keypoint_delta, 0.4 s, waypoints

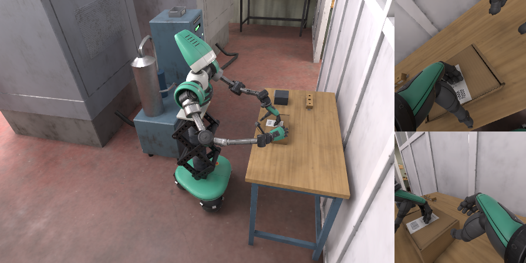R 421 1134 1344, 25 63 73, 91 -42 5, 50, tips 15 15 125, 21 79 126, 4 79 125, -12 80 122, -28 82 109. L 418 1200 1515, -17 98 -7, -95 -14 29, 85, tips 9 25 117, 21 -74 124, 4 -76 124, -12 -79 121, -28 -82 109. Base. Camera 1302, -6 63 78, 100 9 0

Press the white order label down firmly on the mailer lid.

R501500500495502500503499500t501500500i500500500m500499500r500500500l500500500 L479484507494499501502502499t500501500i500499500m500499501r500499500l500500500 B500500500
